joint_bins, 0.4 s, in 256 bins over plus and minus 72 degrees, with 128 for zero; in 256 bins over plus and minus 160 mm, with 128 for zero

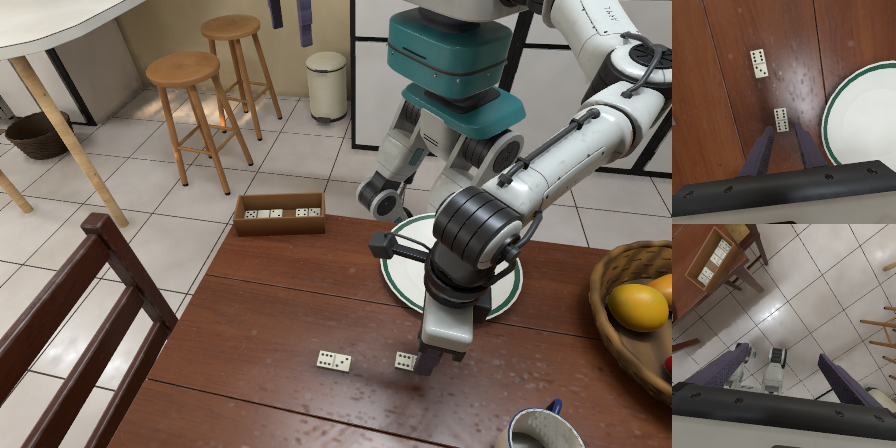R joints 110 41 -85 114 111 -100 76, 375 -148 267, 0 0 -100, 0 -100 0, 128. L joints 76 56 -79 53 87 -83 -51, 539 517 51, 3 -4 -100, -74 -68 0, 39. Torso joints 318. Camera 760 665 567, -35 -60 -72, -84 54 -4

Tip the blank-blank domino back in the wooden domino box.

128 128 128 128 128 128 128 255 134 125 124 151 127 124 158 122 127
